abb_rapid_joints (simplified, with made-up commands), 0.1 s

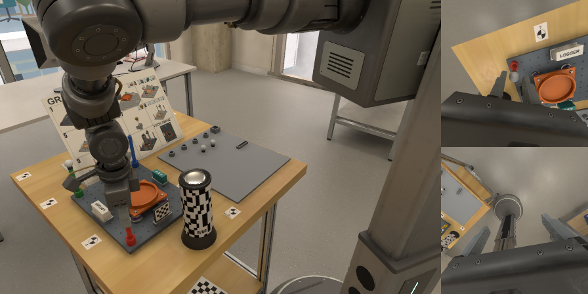R joints 134 35 -89 141 -76 42 -159, 330 -201 489, 0 0 -100, 0 -100 0, 110. L joints 75 111 -122 107 -43 -7 -10, 116 649 106, 0 0 -100, 100 -2 0, 33. Torso joints 944. Base. Camera -428 604 601, 80 -28 -53, -34 -94 -1
T_ROB_R: MoveAbsJ [133.7,35.3,-89.1,140.9,-75.9,42.2,-158.6], v10, fine, tool0;
T_ROB_R: g_MoveTo 110.0;
T_ROB_L: MoveAbsJ [74.5,111.0,-122.4,107.1,-43.3,-7.3,-9.9], v10, fine, tool0;
T_ROB_L: g_MoveTo 32.7;
Set_torso [943.8];
Set_base [0.0,0.0,0.0];

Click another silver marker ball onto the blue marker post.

T_ROB_R: MoveAbsJ [133.8,35.3,-89.1,140.7,-76.0,42.3,-158.8], v10, fine, tool0;
T_ROB_L: MoveAbsJ [74.0,112.8,-116.8,110.1,-48.5,-7.5,-8.3], v300, fine, tool0;
Set_torso [942.9];
Set_base [0.0,0.1,0.0];
